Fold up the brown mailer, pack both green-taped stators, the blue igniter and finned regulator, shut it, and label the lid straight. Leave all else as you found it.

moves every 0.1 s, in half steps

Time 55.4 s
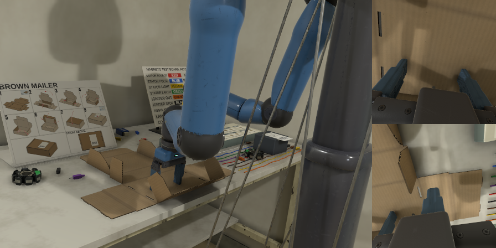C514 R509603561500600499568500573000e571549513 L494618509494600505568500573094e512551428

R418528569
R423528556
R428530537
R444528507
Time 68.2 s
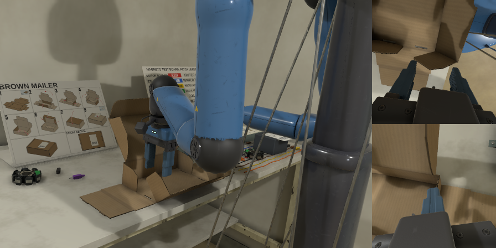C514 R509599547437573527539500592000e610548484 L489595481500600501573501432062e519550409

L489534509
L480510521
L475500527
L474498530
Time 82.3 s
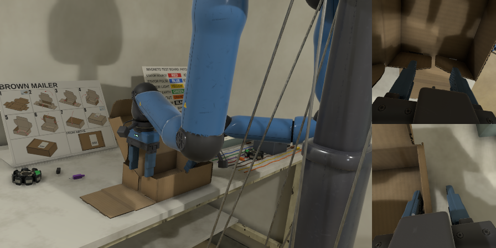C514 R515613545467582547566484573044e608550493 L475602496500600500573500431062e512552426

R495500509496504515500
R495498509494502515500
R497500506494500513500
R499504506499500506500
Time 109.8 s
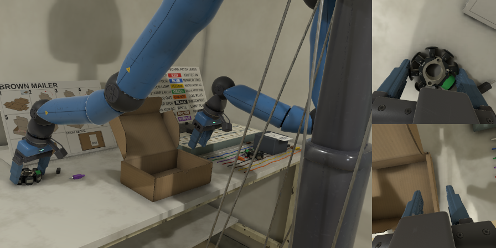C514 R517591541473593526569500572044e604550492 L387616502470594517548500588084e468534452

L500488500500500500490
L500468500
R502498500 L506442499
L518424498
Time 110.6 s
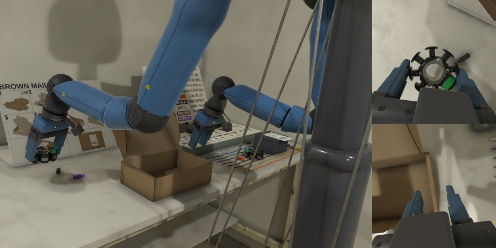C514 R517591541473593526569500572044e604550492 L403595500470594517552501586084e485545443

L607456482498508500500
L607456482498508500500
L607456482498508500500
L607456482498510500500
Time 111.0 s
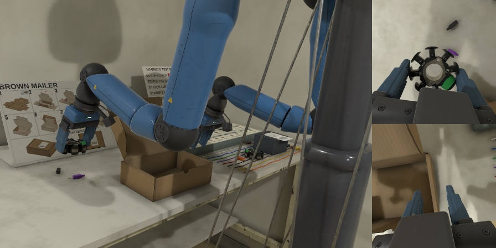C514 R517591541473593526569500572044e604550492 L426585496470594518557502582084e502550433

L607454482498510500500
L606454480500508500500
L607458484500508500500
L608462490498508500500
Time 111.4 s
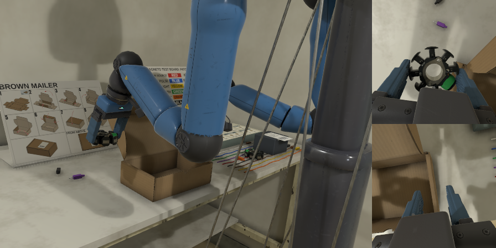C514 R517591541473593526569500572044e604550492 L450576492470594519562503578084e513552423

L607476504498508500500
L601502529498508500500
L584530554500508500500
L562554573500508500500
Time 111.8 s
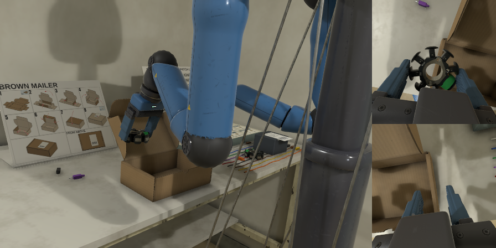C514 R518591541473593526569500572044e604550492 L471576498471594520566505575084e515551418

L545566583
L537570586500504498500
L529554567
L514524532
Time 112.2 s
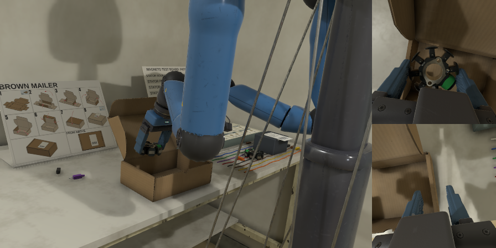C514 R517591541473593526569500572044e604550492 L479590515472594520568506573084e512551427

hold
hold
hold
hold
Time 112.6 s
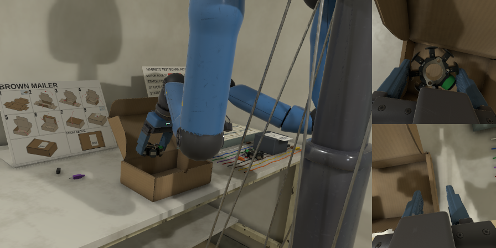C514 R517591541473593526569500572044e604550492 L480590515472594520569505573084e512551427

R500500500 L500500502
L500500502
hold
hold
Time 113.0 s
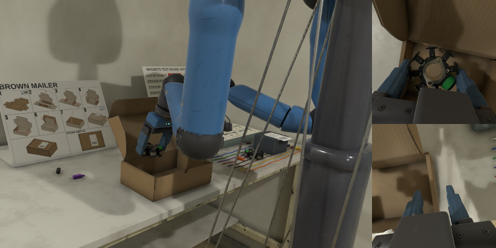C514 R517591541473593526569500572044e604550492 L479591516472594520569505573084e512551427

L499536504500506502500
L495574509500508502500
L497586504500506500500
L500580500
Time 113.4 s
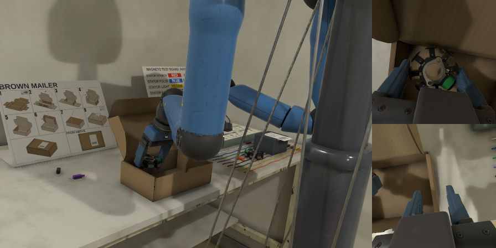C514 R517591541473593526569500572044e604550492 L479604517472594521571506570084e512551427

L502562498
L502540500
L502522500
L500512500
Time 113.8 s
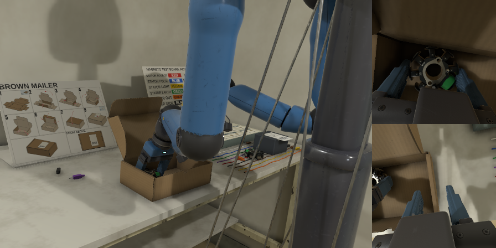C514 R517591541473593526569500572044e604550492 L479614517472594521572505569084e512551427

L500506500
L500502498
hold
hold
L500498500500500500500
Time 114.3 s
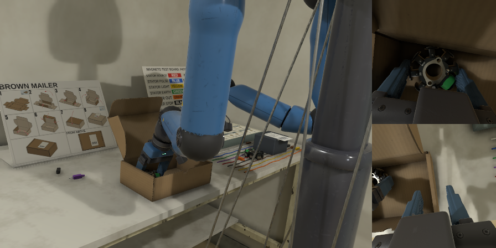C514 R517591541473593526569500572044e604550492 L479615517473594522572504570084e512551427

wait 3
R500500500500500500528 L500500500500500500510
L500500500500500500506
hold
hold
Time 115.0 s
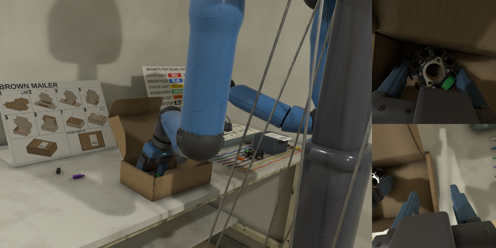C514 R517591541473593526569500572065e604550492 L479615517473594522572504569088e512551427

hold
hold
R510490513502504500500 L500488500
R535470550506512501500 L500460498498500500500
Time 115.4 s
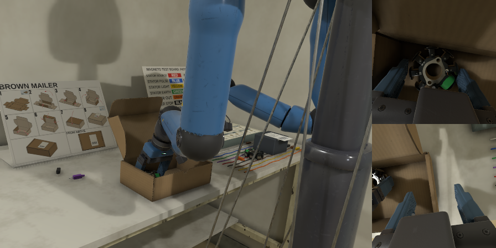C514 R518590542473593526570500572072e604550492 L479614517473594522572504570090e512551427

R557456579509518505500 L502428498
R564450589511520505500 L502400500
R564448591512522502500 L502382500
R562448591512522502500 L500376500
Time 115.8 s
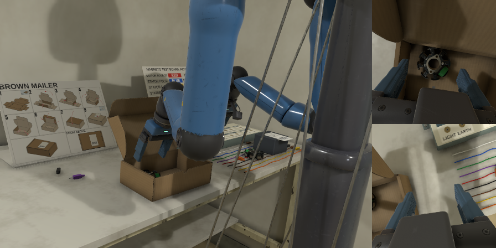C514 R531580561475589537580498561072e602550487 L479593517473594522572505569090e512551427

R562448591513522504500 L498376500
R564448591513522504500 L498376500
R568448588512522502500 L500396500
R577450581512522502500 L500446500
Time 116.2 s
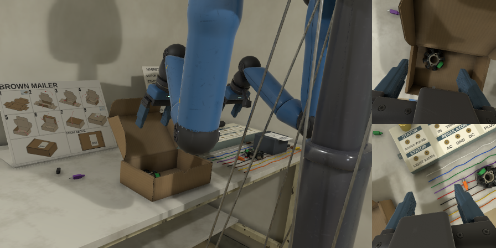C514 R545568580479585548588496547072e595551490 L479567517473594522572505569090e510551435

R586452572513524504500 L500484500
R594456560513524504500 L500498500
R603460549512524502500
R610462538512524502500
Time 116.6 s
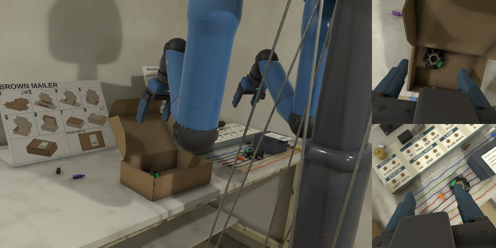C514 R563560593484581557595496532072e591551492 L479565517473594521572505569090e510550437

R612466528513524504500
R616468521515524504500
R617470517512524502500
R617472517512524502500
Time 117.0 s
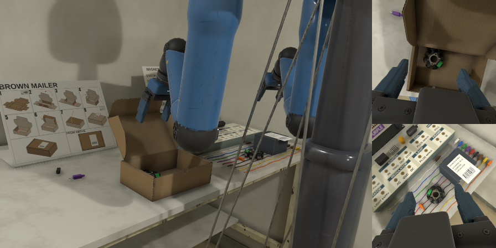C514 R591552599493574567599497513072e589551493 L479565517473594521572505569090e510550437

R617470517512524502500
R619470517512524502500
R601476513510520503500
R553488507
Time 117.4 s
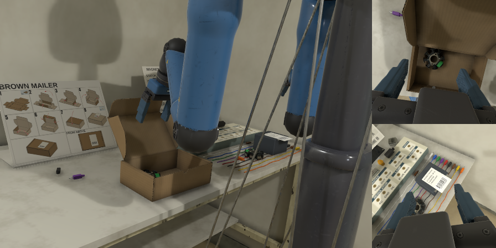C514 R615546603503568574600500496072e589552498 L479566517473594521572505569090e510550437

R514496502502504500500
R500498500
hold
hold
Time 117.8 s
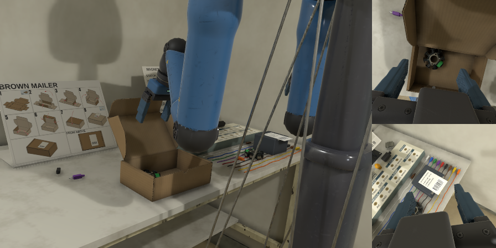C514 R617546603504567574600500495072e590552499 L479566517473594521572505569090e510550437

hold
R502500500
R502498500
hold
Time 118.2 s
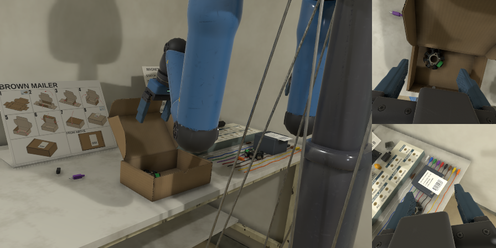C514 R617546603504567574600500495072e590552499 L479565517473594521572505569090e510550437

hold
hold
B500500502
B500497508
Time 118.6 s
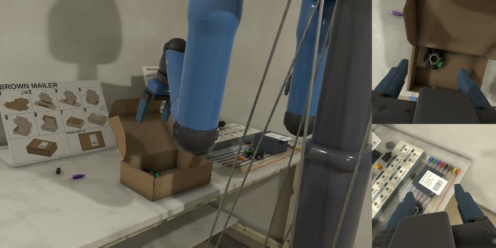C514 R616545604504567574600500495072e590552499 L479566516473594521571505570090e510550437

B499494517
B498491527
B498487537
B498484546
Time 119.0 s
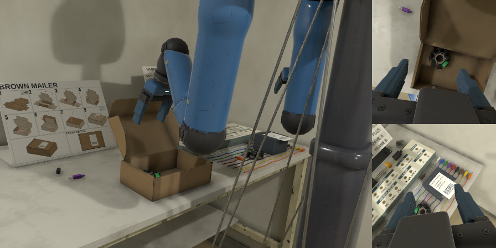C514 R605545610497567574600500505072e589552503 L476565510471594519564505576090e514550435

B497482554
B497479560
R500500500 B497477567
B497476572
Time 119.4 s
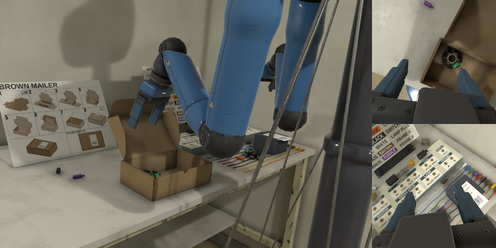C514 R580545621482567572597500524072e585552512 L473565498468594512548505587090e525550431

B497474575
B497473577
B497473578
B497474578
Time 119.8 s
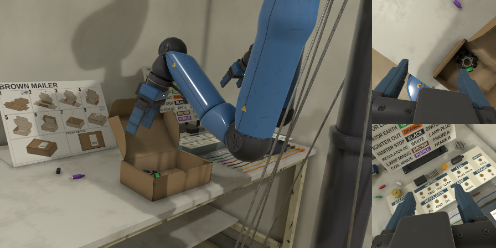C514 R547546628466567566589500546072e578552523 L473565483466594504526505596090e538550430

B497474576
B497475573
B497477568
B498479562
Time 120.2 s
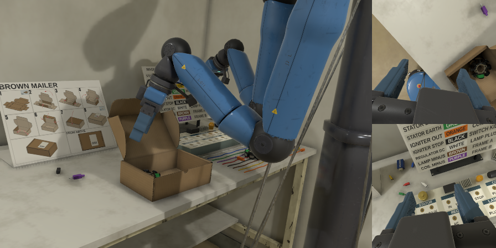C514 R516546626452567557576500564072e569552531 L475565468466594497505505600090e551550431

B498481555
B498484548
B498487539
B498490529
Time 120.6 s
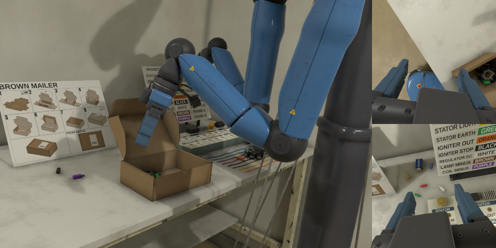C514 R497546622445567550567500574072e562552535 L478566460466594492491505599090e559550434

B499494519
B499497510
hold
hold
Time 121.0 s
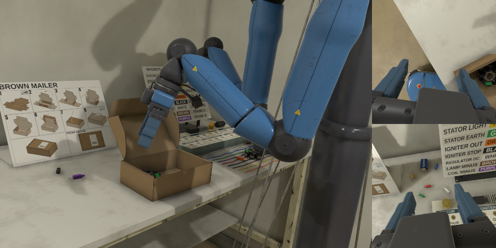C514 R494545621444567548565500576072e560552536 L479566458467594491488505599090e562550435

hold
hold
hold
R500504500 L500504500
R500514500e500516500 L500514500e500516500
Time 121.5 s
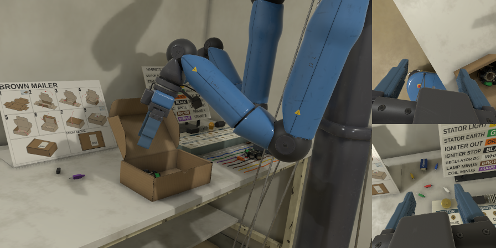C514 R494546621444567548565500576072e561552535 L479566458467594491488505599090e562550435

R500528500e498532502 L500528500e498532500
R500540500e500540500 L500540500e500540500
R500548500e503540496 L500548500e504540498
R500548500e503540496 L500548500e504542498
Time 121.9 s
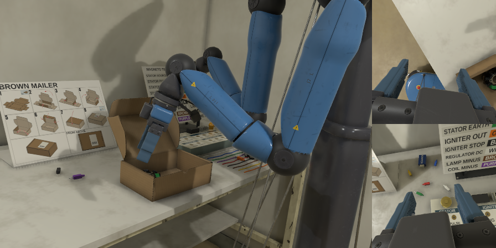C514 R494556621444567548565500576072e561559535 L479576458467594491488505599090e562558434

R500544500e502540498 L500544500e502542500
R500542500e500540500 L502542500e502540500
R500540500e500540500 L502540500e500540500
R500538500e500540500 L500538500e500540500
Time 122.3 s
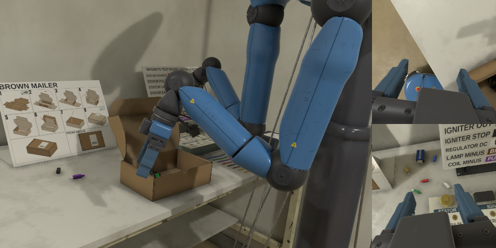C514 R494565621444567548565500576072e561568535 L479585458467594491488505599090e563568434

R500538500e500540500 L500538500e498540500
R500538500e500540500 L500538500e498540500
R502538500e500540500 L500538500e498540500
R502538500e500540500 L500538500e500540500
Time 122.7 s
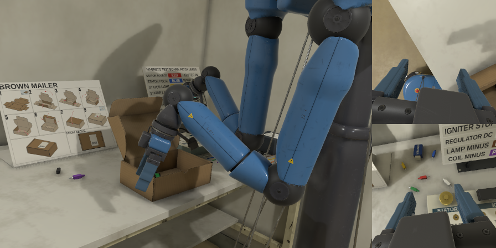C514 R494574621444567548565500576072e561577535 L479594458467594491488505599090e562576434

R500538500e500540500 L500538500e500540500
R500536500e498540502 L500534500e498540500
R500526500e495540509 L500526500e492540503
R500512500e497524506 L500512500e494524503
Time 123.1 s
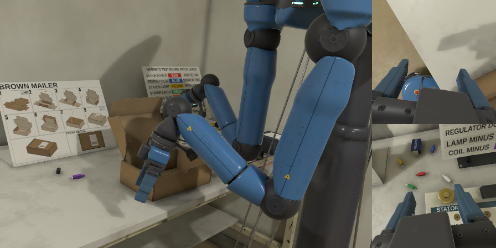C514 R494581621444567548565500576072e561586535 L479601458467594491488505599090e562585435

hold
hold
hold
hold
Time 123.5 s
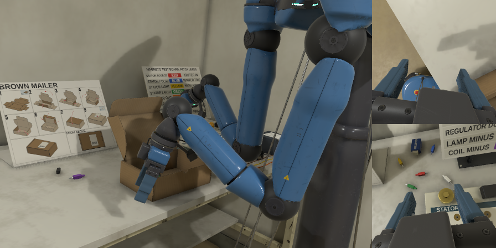C514 R494581621444567548565500576072e560587536 L479601458467594491488505599090e561586435

R456520522493502493500
R413540543484506484500
R398546551482506482500
R398546551482506482500
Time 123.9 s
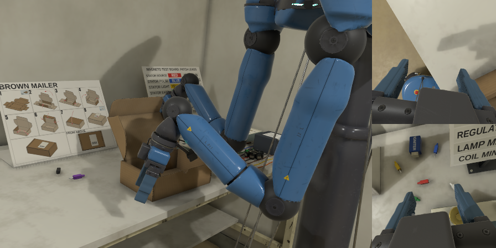C514 R476589630453577542568501574072e550585549 L479601458467594491488505599090e562586435

R399542549482508482500
R401540547484508482500
R403542547484506482500
R403540547482506482500
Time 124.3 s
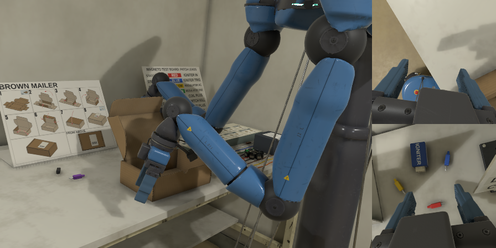C514 R454599640467588533572500570072e530576566 L479601458466594491488505599090e562586435

R413536541484506484500
R424530538486504488500
R437524530489504489500
R466512516
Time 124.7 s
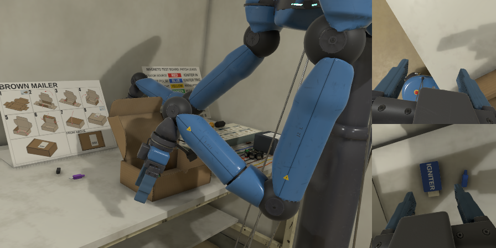C514 R438605647477594525574500567072e512560579 L479601458467594491488505599090e562586435

hold
hold
hold
R491508507
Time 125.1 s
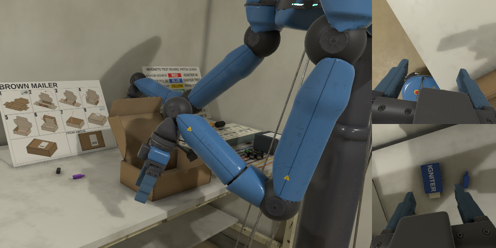C514 R438606648477594526574500567072e511559580 L479601458467594491488505599090e562586435

R481516512500498500500
R485520510
R491522507
R493526507
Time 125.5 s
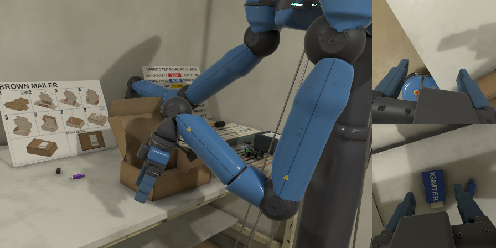C514 R435611650477594525573500568072e509555582 L479601458467594491488505599090e562586435

R493528509
R495526509
R495522507
R497512504
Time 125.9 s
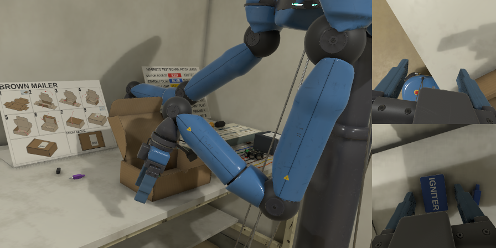C514 R434616652477594525573500568072e507552584 L479601458467594491488505599090e562586435

hold
hold
hold
hold
R500500498
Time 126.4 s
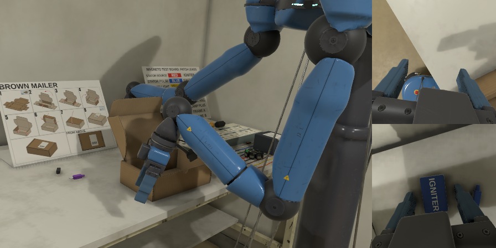C514 R434616652476594525573500568072e507551584 L479601458467594491488505599090e562586435

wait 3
R500500500500500500460
R500500500500500500460
R500500500500500500460
hold
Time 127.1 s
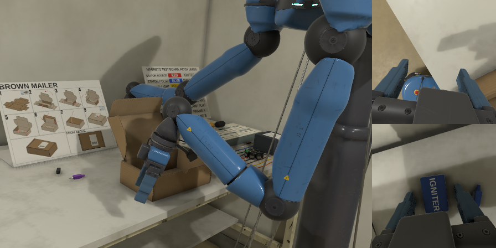C514 R434616651477594525573500568071e506551584 L479601458467594491488505599090e562586435

hold
R502498500500500500460
R502498498500500500460
R500498500500500500490
